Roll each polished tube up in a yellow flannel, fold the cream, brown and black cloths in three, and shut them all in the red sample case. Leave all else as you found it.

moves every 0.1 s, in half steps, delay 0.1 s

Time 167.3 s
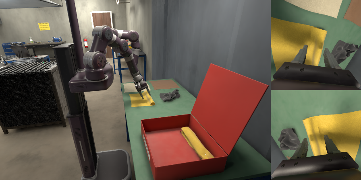C524 R515643543537593505408538488056e468532510 L511643573538593505592462512056e489521570

R513490499496500523500 L511490500498500522500
R513496501496500523500 L515496500498500522500
R515496500497500520500 L515496500498500522500
R515496500497500520500 L513496501498500522500
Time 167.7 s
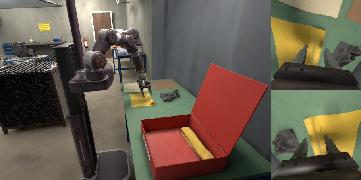C524 R517641543522598502403522487056e479526516 L513641574522597503597478513056e490517570

R513494501498500522500 L513496501497500520500
R512498502497500520500 L513498499497500519500
R512500504499500518500 L513500499497500519500
R512502502499500518500 L511502500499500518500
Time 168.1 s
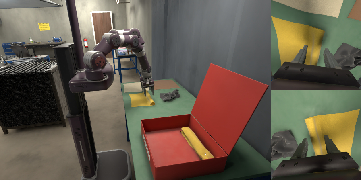C524 R521641544507600500401507487056e486526517 L517641574508600501599492513056e492517570

R512502502499500518500 L511502500499500518500
R511502500499500518500 L511502500499500518500
R508502499500500515500 L511502500498500516500
R504500499500500511500 L506500500499500509500
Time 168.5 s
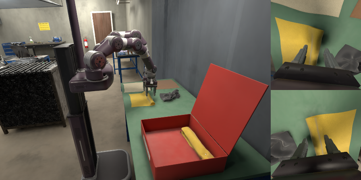C524 R523642544494600499401494487056e491531516 L519642574494600499599506513056e494520570

hold
hold
R497498499
hold
